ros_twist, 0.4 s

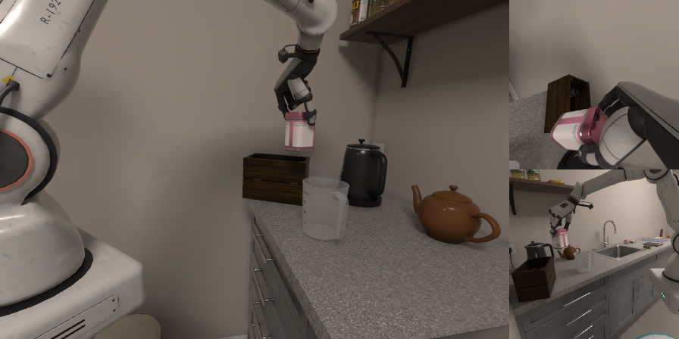R 726 -122 309, 40 -19 -90, 42 91 -1, 44, tips 21 21 176, 21 110 178, 9 64 89, -14 61 80, -31 59 72. Camera -22 -443 310, 82 53 -21, 55 -83 3

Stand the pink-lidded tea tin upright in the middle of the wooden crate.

twist: {linear: {x: 0.088, y: 0.108, z: -0.018}, angular: {x: -0.01, y: 0.01, z: 0.70}}
gripper: {position: 0.029}
thumb: {thumb_x: 0.000, thumb_y: 0.000, thumb_z: 0.000}
index: {index_x: 0.000, index_y: 0.000, index_z: 0.000}
middle: {middle_x: 0.000, middle_y: 0.000, middle_z: 0.000}
ring: {ring_x: 0.000, ring_y: 0.000, ring_z: 0.000}
little: {little_x: 0.000, little_y: 0.000, little_z: 0.000}
